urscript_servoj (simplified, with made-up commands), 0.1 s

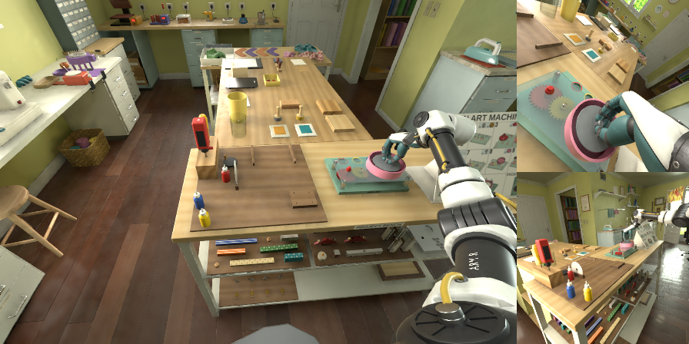R joints 32 61 55 66 -64 -24, 455 -705 106, 5 0 -100, 99 -16 4, 4, tips 15 38 124, 23 59 125, 6 55 125, -10 43 56, -22 42 51. Torso joints 390. Base. Head -23 42. Camera 75 -39 617, 67 -28 -69, -39 -92 0
servoj([0.5541, 1.0692, 0.9544, 1.1455, -1.1139, -0.4222])
rq_move(245)
set_thumb([0.015, 0.038, 0.124])
set_index([0.023, 0.059, 0.125])
set_middle([0.006, 0.055, 0.125])
set_ring([-0.010, 0.043, 0.056])
set_little([-0.022, 0.042, 0.051])
set_torso([0.390])
set_base([0.000, 0.000, 0.0000])
set_head([-0.3989, 0.7396])

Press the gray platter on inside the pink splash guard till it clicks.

servoj([0.5601, 1.0634, 0.9318, 1.1554, -1.1032, -0.4412])
rq_move(255)
set_thumb([0.016, 0.052, 0.119])
set_index([0.022, 0.050, 0.121])
set_middle([0.006, 0.049, 0.122])
set_little([-0.021, 0.042, 0.051])
set_base([0.000, 0.000, -0.0005])
